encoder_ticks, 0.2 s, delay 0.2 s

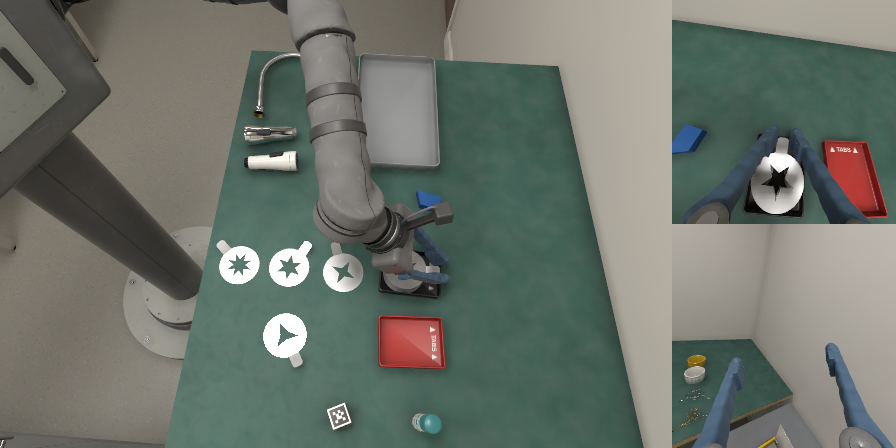R joints -15 57 74 139 -141 86 -26, 396 -538 440, 98 -17 -7, -13 -90 41, 124. L joints 95 21 -115 77 -145 75 72, 759 180 51, 61 24 -75, 37 -93 0, 16. Camera 714 -104 716, -21 37 -91, 87 49 0
1876,2699,2889,3635,444,3030,1747,124,3132,2289,734,2920,397,2899,2868,16

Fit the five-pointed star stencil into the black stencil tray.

1877,2699,2888,3634,445,3029,1747,124,3122,2286,734,2911,394,2895,2872,11
